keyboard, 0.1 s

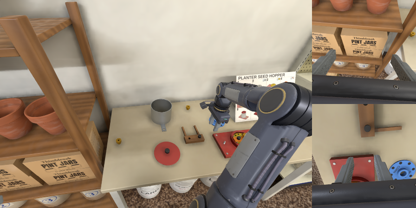R 303 560 496, 0 100 0, -14 0 99, 40. L -459 412 102, -17 57 80, 98 4 18, 110. Base. Camera 1549, 0 64 77, 100 0 0

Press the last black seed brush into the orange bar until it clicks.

R> a14 f10 w2
